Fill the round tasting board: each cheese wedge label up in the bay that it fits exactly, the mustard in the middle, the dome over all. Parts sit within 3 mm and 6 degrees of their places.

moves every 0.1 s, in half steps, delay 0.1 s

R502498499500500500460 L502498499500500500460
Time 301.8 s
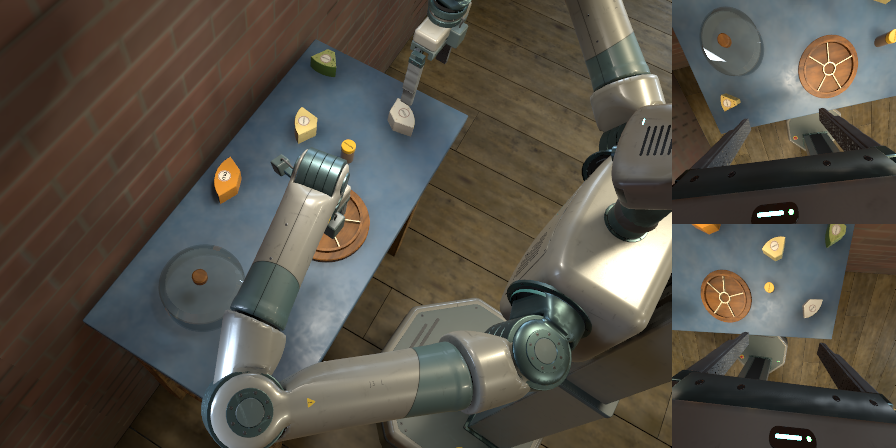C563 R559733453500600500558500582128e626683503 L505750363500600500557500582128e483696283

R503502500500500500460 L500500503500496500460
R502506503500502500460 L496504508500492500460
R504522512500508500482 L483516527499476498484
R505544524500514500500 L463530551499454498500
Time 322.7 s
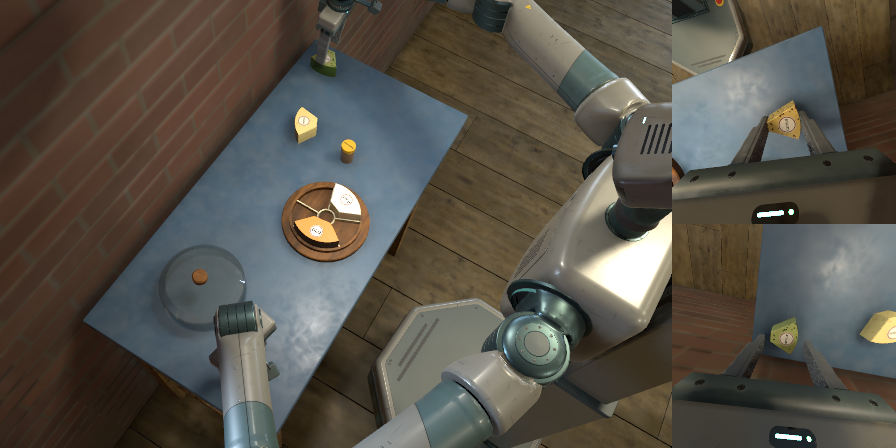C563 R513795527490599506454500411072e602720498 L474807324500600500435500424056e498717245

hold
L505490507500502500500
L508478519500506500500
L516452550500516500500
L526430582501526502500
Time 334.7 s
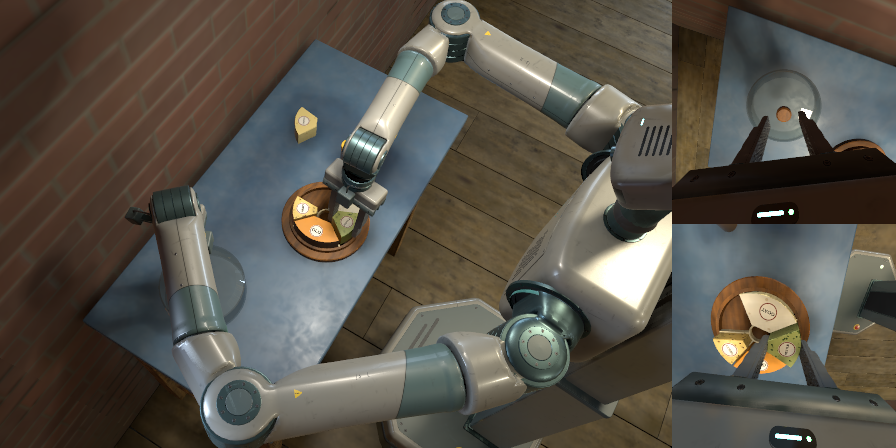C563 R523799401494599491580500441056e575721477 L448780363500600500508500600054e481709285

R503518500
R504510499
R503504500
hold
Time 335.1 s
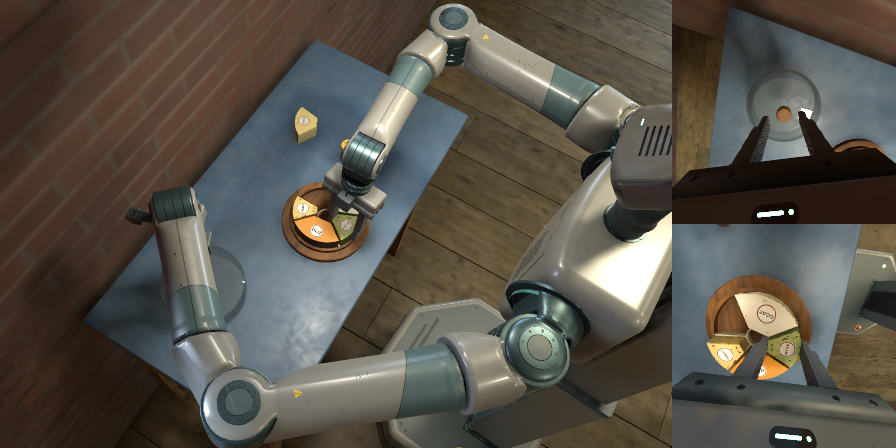C563 R523802401493599491580500441056e575724477 L448780363500600500508500600054e481709285

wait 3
R503500500
R501500502
hold
hold
R503500500500500500508 L503498500
hold
R503500500
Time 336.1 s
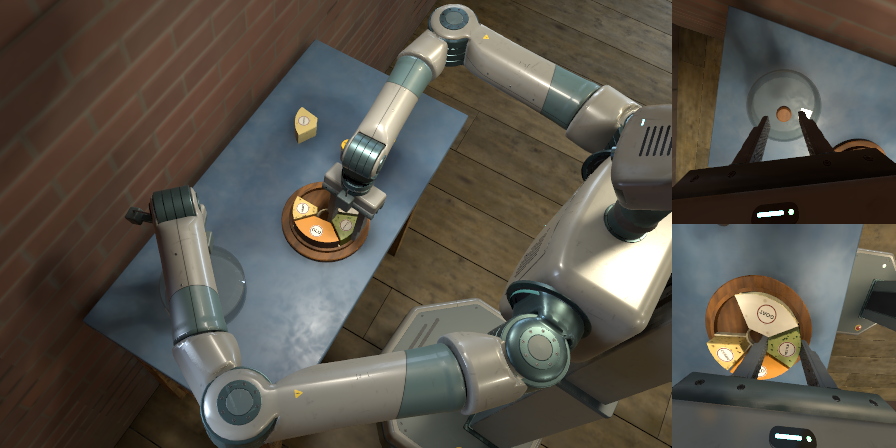C563 R523802401493599490581500441064e575725477 L448780363500600500508500600054e481709285

hold
hold
R503490500
R503480500
R503454500
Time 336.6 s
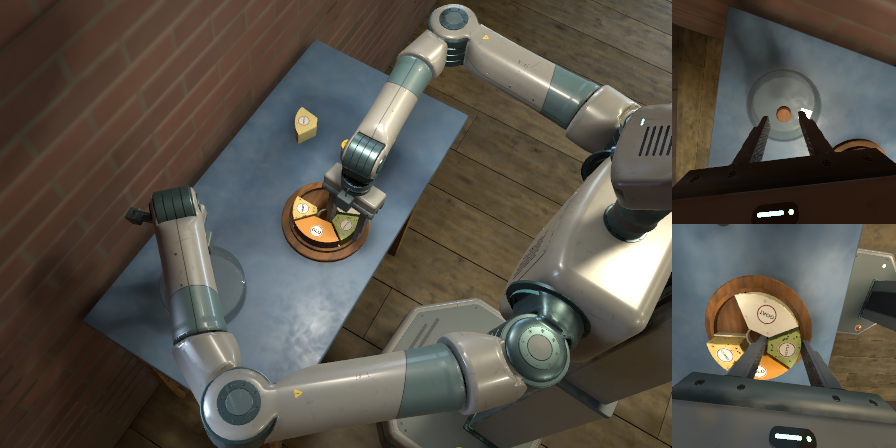C563 R523802401494599490581499441064e575725477 L448780363500600500508500600054e481709285

R502434503
R499426513500498500500
R494434529502494499500
R483454562503486498500
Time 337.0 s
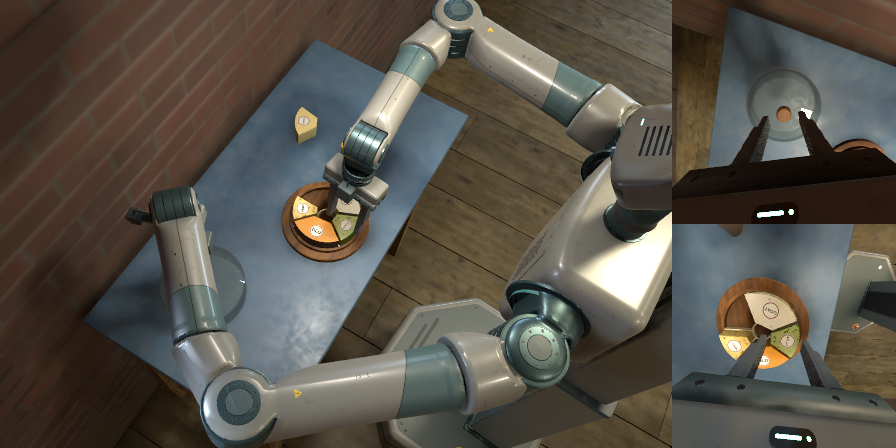C563 R523792402493599491581500441064e576719478 L448780363500600500508500600054e481709285

R471476594505478497508
R464490622505472497500e533486536
R459498639506470498500
R457502643506468498500
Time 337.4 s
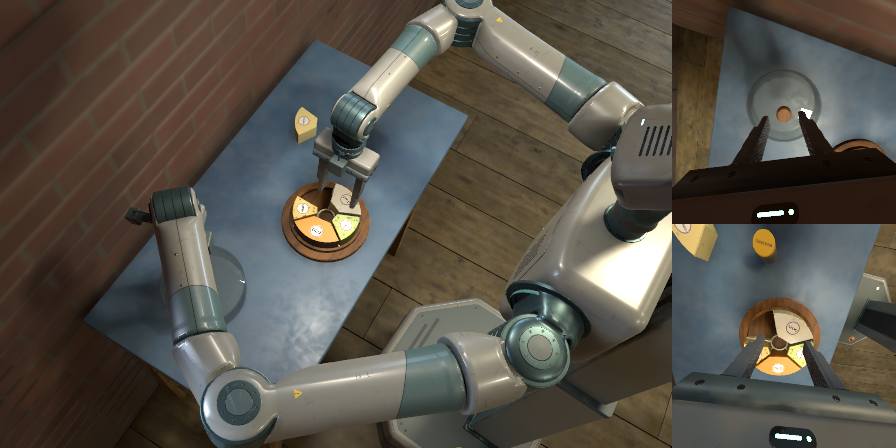C563 R518788417497600492587499452072e580715482 L448780363500600500508500600054e481709285

R457508646506468498500
R455514647506466498500
R455518647507466500500
R455524647507466500500
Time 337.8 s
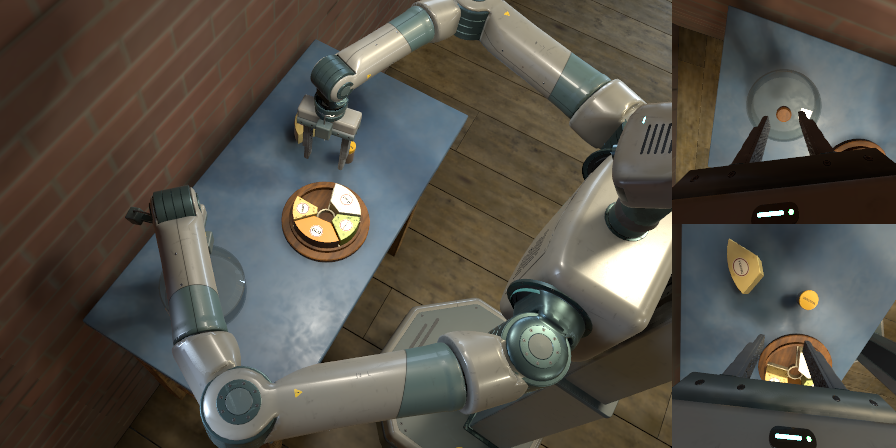C563 R510790441499600494595499469072e585715487 L448780363500600500508500600054e481709284

R456526645508468501500
R460524634508470501500
R465520616508474501500
R474514585506480501500
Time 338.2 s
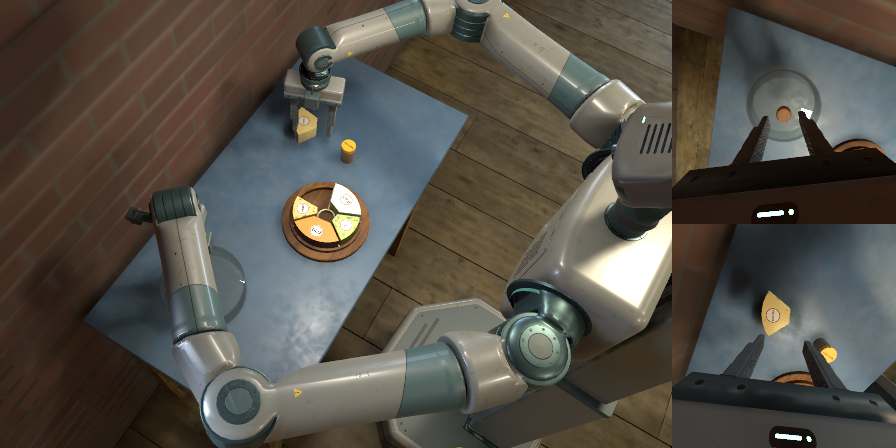C563 R503794465500600498599499486072e586717488 L448780364500600500508500600054e481709284

R484508553506488501500
hold
hold
hold
